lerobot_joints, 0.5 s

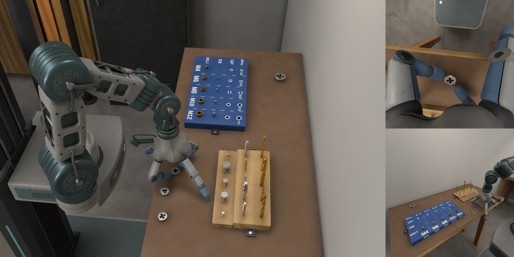R joints 67 -108 1 136 9 41 -16, 353 -11 -6, 9 -7 -99, 64 77 0, 34, tips 0 -27 128, 125 0 138, 0 27 127, -125 0 138. Torso joints 546. Base. Camera 510 -789 980, -9 70 -71, 99 12 -2
{"j1.pos": 67.3, "j2.pos": -107.9, "j3.pos": 1.4, "j4.pos": 135.9, "j5.pos": 8.7, "j6.pos": 41.3, "j7.pos": -15.6, "grip.pos": 22, "thumb_x.pos": 0.0, "thumb_y.pos": -26.9, "thumb_z.pos": 127.7, "index_x.pos": 124.7, "index_y.pos": 0.0, "index_z.pos": 137.5, "middle_x.pos": 0.0, "middle_y.pos": 26.6, "middle_z.pos": 127.3, "ring_x.pos": -124.6, "ring_y.pos": 0.0, "ring_z.pos": 137.6, "t1.pos": 546.1, "forward.pos": 0.0, "left.pos": 0.0, "turn_left.pos": 0.0}

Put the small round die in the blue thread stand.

{"j1.pos": 67.1, "j2.pos": -107.5, "j3.pos": 2.7, "j4.pos": 136.6, "j5.pos": 8.4, "j6.pos": 39.3, "j7.pos": -15.5, "grip.pos": 21, "thumb_x.pos": 0.0, "thumb_y.pos": -27.1, "thumb_z.pos": 128.0, "index_x.pos": 124.1, "index_y.pos": 0.0, "index_z.pos": 138.2, "middle_x.pos": 0.0, "middle_y.pos": 26.8, "middle_z.pos": 127.5, "ring_x.pos": -123.9, "ring_y.pos": 0.0, "ring_z.pos": 138.4, "t1.pos": 546.1, "forward.pos": 0.0, "left.pos": 0.0, "turn_left.pos": 0.0}
